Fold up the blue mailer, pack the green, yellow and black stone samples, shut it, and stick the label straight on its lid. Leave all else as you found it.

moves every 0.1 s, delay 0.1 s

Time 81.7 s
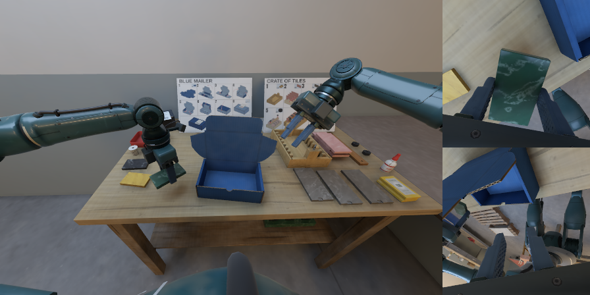C537 R550561338440574471579552468030e610531284 L464592333500600499572499430058e399536302 E506537

L544499507501482500500
L544499508500482500500
L544500508500482499500
L545500507500482499500e540496516
L545499507500482500500
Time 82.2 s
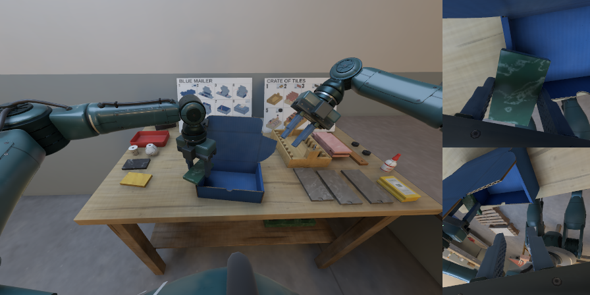C537 R550561338440574471579552468030e610531284 L489592337500600499591499459058e421536313 E506537

L544499507501482500500
L541501507501483500500
L530505505500487500500
L518508503500493499500
L507506501500497499500
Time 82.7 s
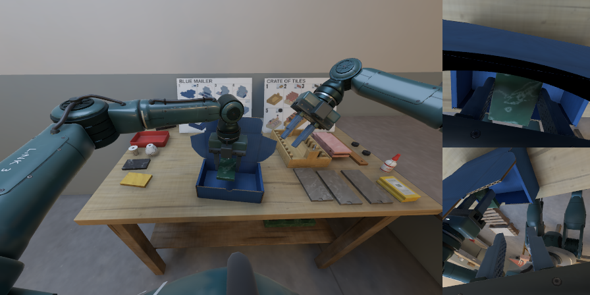C537 R550561338439574471579552468030e610531284 L509594340500600499599500487058e439537317 E506537

L501502500
hold
hold
L500509500
L500520500
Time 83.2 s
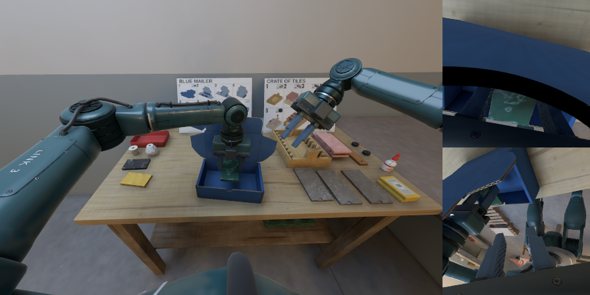C537 R550561338439574471579552468030e610531284 L510596341500600499599500489058e439538317 E506537

L500532499
L500538499e501516500
L500531500
L500518500
L500508500
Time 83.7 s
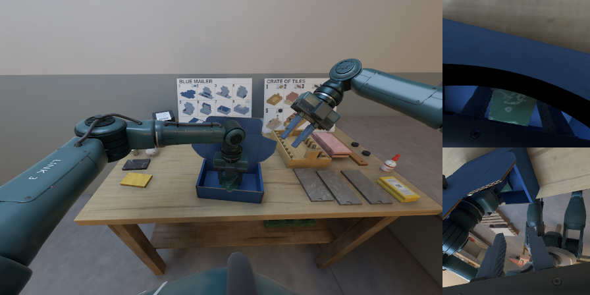C537 R550561338439574471579552468030e610531284 L510613340500600499599500489058e440546317 E506537

L500502500
hold
hold
L500500500
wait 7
L500500500500500500516
hold
hold
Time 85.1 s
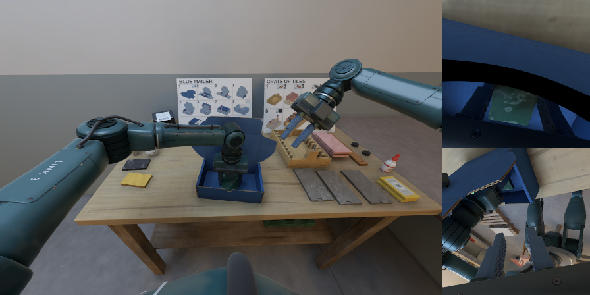C537 R550561338439574471579552468030e610531284 L510613340500600499599500489063e440546317 E506537

hold
L500498500
L500491500
L500480500
L500464500
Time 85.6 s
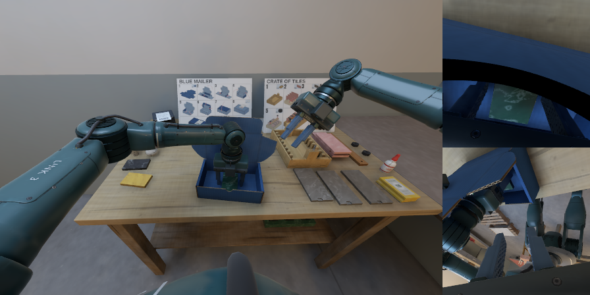C537 R550561338439574471579552468030e610531284 L510610340500600499599500489074e440544317 E506537

L497456499500502500500
L486463498500507500500
L474477496500513500500e475486496
L467489495500517500500
L464497495500518500500
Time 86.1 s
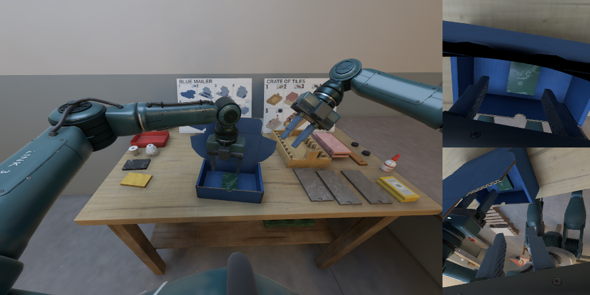C537 R550561338439574471579552468030e610531284 L502593339501600500597499475074e429536315 E506537

L464500495500518500500
L464501495499518500500
L464500496499518501500
L464500498500519501500
L464501501500519500500e471499485
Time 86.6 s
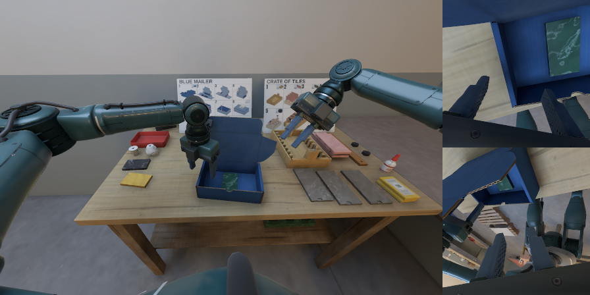C537 R550561338439574471579552468030e610531284 L482592337500600499582499443074e411538309 E506537

L464502502500518500500
L464501504500518500500
L464502505500518500500
L463502506500518501500
L463502506500519501500
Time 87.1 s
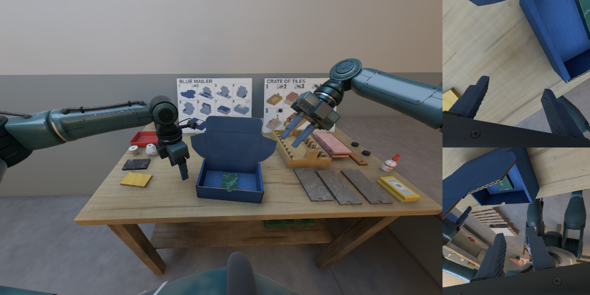C537 R550561338439574471579552468030e610531284 L462593339501600500557499418074e396538300 E506537

L464502506500519500500
L464502506500518500500
L464501506500518500500e485498484
L464501506500519500500
L464501506500519500500
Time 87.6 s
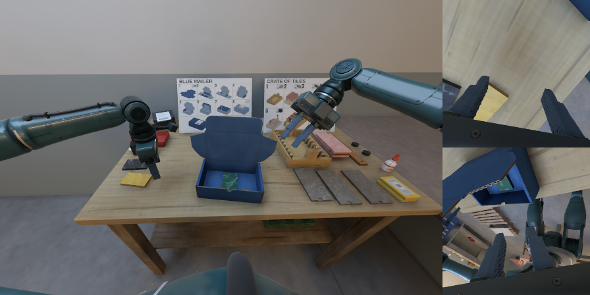C537 R550560338439574471579552468030e610531284 L440593343501600499521499402074e387538290 E506537

L464502506500518501500
L464502506500518501500
L466502506500517500500
L474501504500513500500
L483501503501509500500
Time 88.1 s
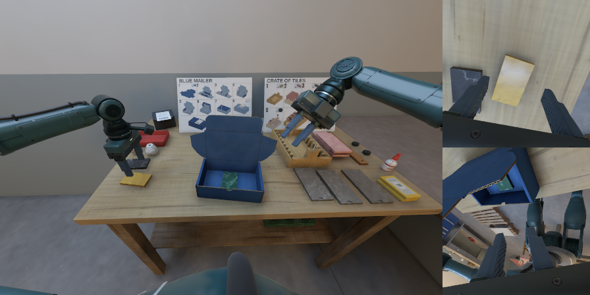C537 R550560338439574471579552468030e610531284 L423594346501600499492499400074e381540284 E506537

hold
L498500500500501501500
hold
L500500500500500500500
L500502500
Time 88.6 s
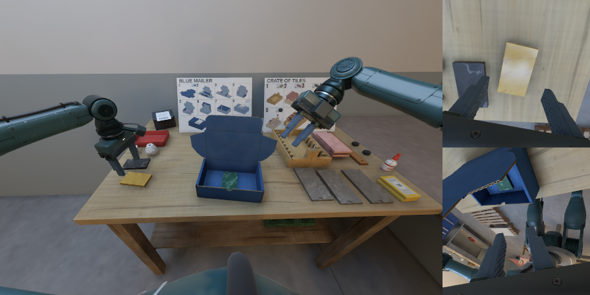C537 R550560338439574471579552468030e610531284 L420594346500600499486499401074e381540283 E506537

L500511499
L500522499
L500533499e500505501
L500538499
L500530499
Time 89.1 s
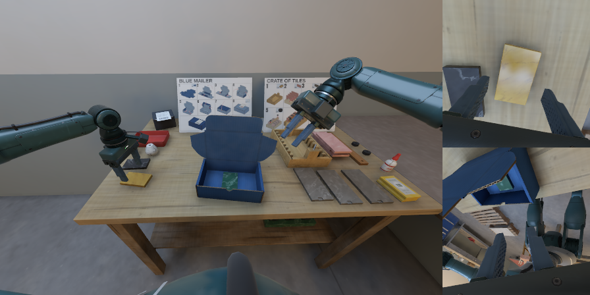C537 R550561338439574471579552468030e610531284 L420606346500600499486499401074e381544283 E506537

L500519499
L500509500
hold
hold
L500500500500500500483
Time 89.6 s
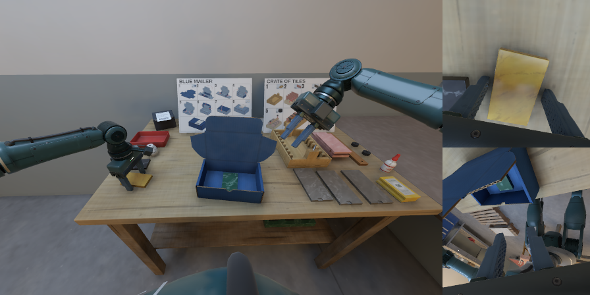C537 R550561338439574471579552468030e610531284 L420614346500600499486499401074e381545283 E506537

hold
hold
hold
L500500500500500500488
hold
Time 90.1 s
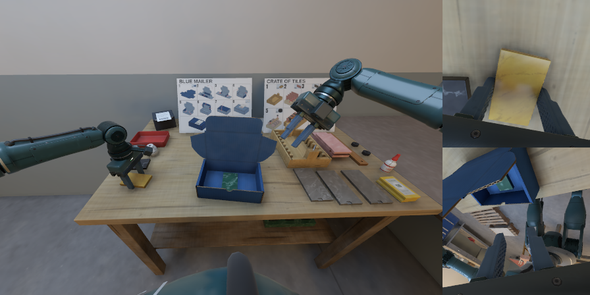C537 R550561338439574471579552468030e610531284 L420614346500600499486500401058e381545283 E506537

hold
hold
L500490500
L500478500
L501463500500499500500
L504454499500498500500
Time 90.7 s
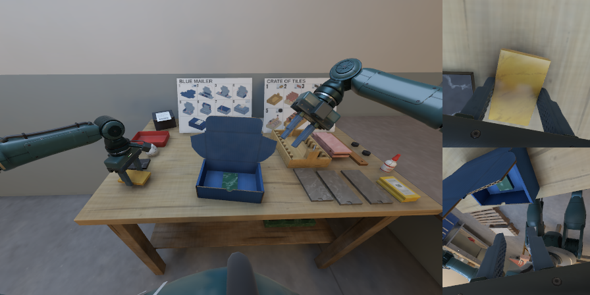C537 R550561338439574471579552468030e610531284 L420602345500600500487500401058e381543283 E506537

L515461497500493500500
L527474496500487500500
L533488496499483500500e511492515
L536496495499482500500
L537499494500482500500
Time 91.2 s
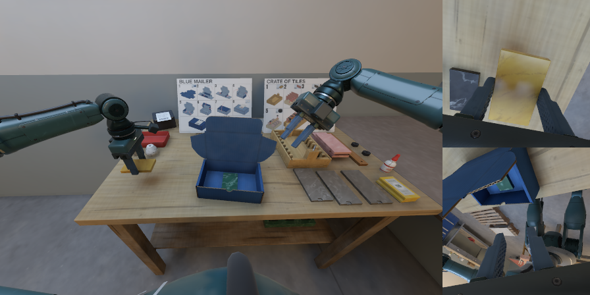C537 R550562338439574471579552468030e610531284 L434593343500600499511499401058e384539288 E506537

L536500494500481500500
L536500495500481500500
L537499495500482499500
L537499494500482499500e518496517
L536500494500481500500e519496517
